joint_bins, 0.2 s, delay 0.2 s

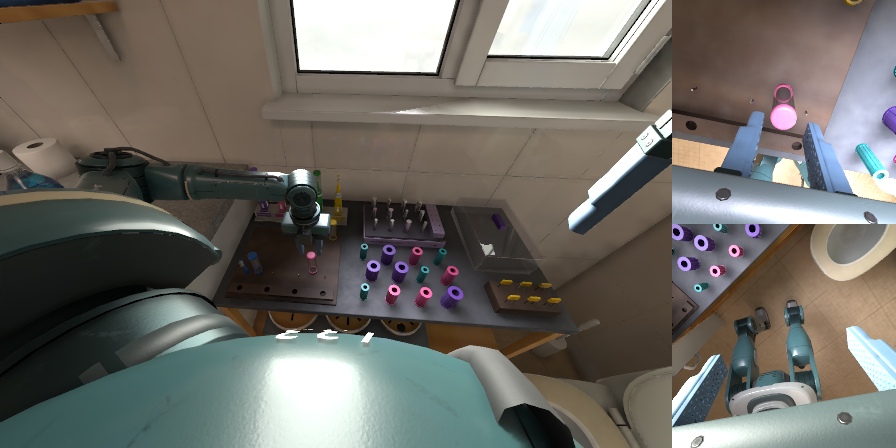R joints 133 39 -95 113 -51 98 -105, 328 -129 468, 0 0 -100, 0 -100 0, 110. L joints 58 68 -78 117 71 -79 77, 372 296 111, 0 0 -100, 46 -89 0, 37. Torso joints 445. Base. Head 32 47. Camera 97 42 605, 58 36 -73, 53 -85 0

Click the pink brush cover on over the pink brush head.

128 128 128 128 128 128 128 255 121 125 125 121 121 136 127 86 128 128 128 128 128 128
